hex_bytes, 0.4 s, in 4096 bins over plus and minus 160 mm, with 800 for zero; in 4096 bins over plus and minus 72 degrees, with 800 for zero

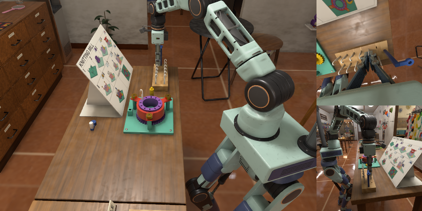R 1 625 1141, 0 100 -1, 3 1 100, 3. Base. Camera 1573, 0 63 78, 100 0 0

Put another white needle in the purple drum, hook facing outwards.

86875457D7FD800767FFF800800800
